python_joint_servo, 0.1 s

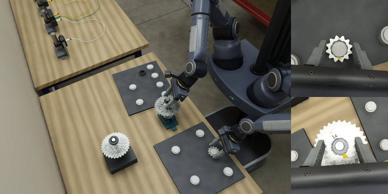R joints -34 42 4 100 115 -53 103, 506 -12 169, 49 -21 -84, -39 -92 0, 57. L joints 68 45 55 133 56 -31 62, 415 249 38, 51 -18 -84, -34 -94 0, 49. Torso joints 535. Base. Camera 844 631 1123, -21 -58 -78, -90 44 -8
right.servo_j([-0.592, 0.734, 0.077, 1.746, 2.011, -0.927, 1.790])
right.gripper.move(0.057)
left.servo_j([1.178, 0.793, 0.951, 2.327, 0.974, -0.533, 1.080])
left.gripper.move(0.049)
torso.move(0.535)
base.move(0.000, 0.000, 0.000)

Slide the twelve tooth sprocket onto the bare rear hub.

right.servo_j([-0.591, 0.733, 0.079, 1.747, 2.013, -0.927, 1.790])
right.gripper.move(0.072)
left.gripper.move(0.010)
